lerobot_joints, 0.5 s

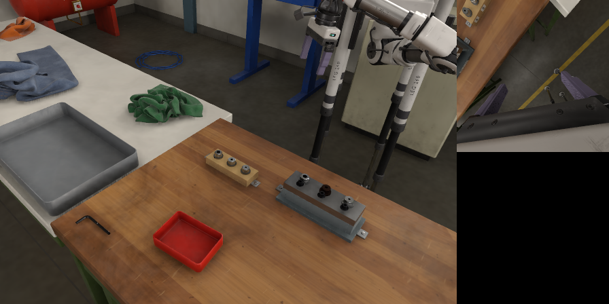R joints -32 107 57 121 63 101 -45, 536 -212 248, 8 -13 -99, -80 -60 1, 110. Torso joints 579. Base. Camera 1550 -81 679, -72 -29 -63, -39 92 2
{"j1.pos": -31.9, "j2.pos": 107.1, "j3.pos": 56.9, "j4.pos": 121.0, "j5.pos": 63.0, "j6.pos": 100.8, "j7.pos": -44.9, "grip.pos": 100, "t1.pos": 579.1, "forward.pos": 0.0, "left.pos": 0.0, "turn_left.pos": 0.0}

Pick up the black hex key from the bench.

{"j1.pos": -39.5, "j2.pos": 107.1, "j3.pos": 63.1, "j4.pos": 109.4, "j5.pos": 77.2, "j6.pos": 99.5, "j7.pos": -39.0, "grip.pos": 100, "t1.pos": 579.1, "forward.pos": 0.0, "left.pos": 0.0, "turn_left.pos": 0.0}
